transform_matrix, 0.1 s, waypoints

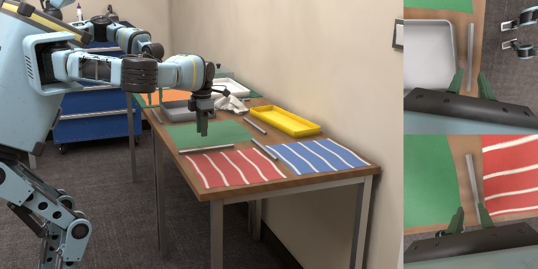R 478 -432 850, -1 0 -100, -20 -98 0, 33. L 510 -3 851, 0 0 -100, -90 44 0, 33. Base. Camera -310 -1731 1381, 49 81 -34, 85 -52 -1
right matrix: 0.980 -0.200 -0.008 0.478 -0.200 -0.980 0.003 -0.432 -0.009 -0.002 -1.000 0.850; gripper: 0.033
left matrix: -0.441 -0.897 -0.003 0.510 -0.897 0.442 -0.004 -0.003 0.005 0.001 -1.000 0.851; gripper: 0.033
base: 0.000 0.000 0.000

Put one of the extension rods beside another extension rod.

right matrix: 0.976 -0.217 -0.008 0.485 -0.217 -0.976 0.003 -0.448 -0.009 -0.002 -1.000 0.840; gripper: 0.030
left matrix: -0.321 -0.947 0.006 0.511 -0.947 0.321 -0.001 -0.009 -0.001 -0.006 -1.000 0.845; gripper: 0.030
